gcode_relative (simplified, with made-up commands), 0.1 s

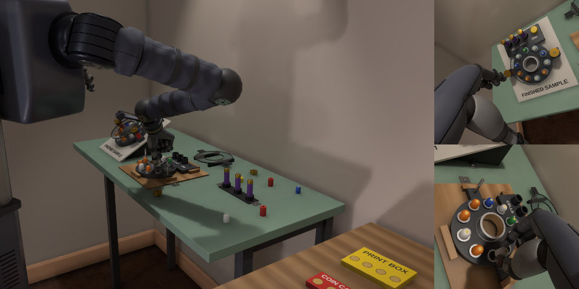R 458 -60 69, 0 -1 -100, 96 27 -1, 4, tips 15 33 124, 16 58 125, 7 45 62, -11 43 56, -22 41 51. L 461 316 273, 1 0 -100, -99 17 -1, 96, tips 15 12 123, 21 -106 124, 4 -106 125, -13 -107 122, -28 -104 102. Base. Camera -576 -920 526, 82 49 -29, 52 -86 1

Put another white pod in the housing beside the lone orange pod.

T1 G91 G1 X-0.1 Y0.4 Z-1.0 A0.0 B0.0 C0.0 S0.0
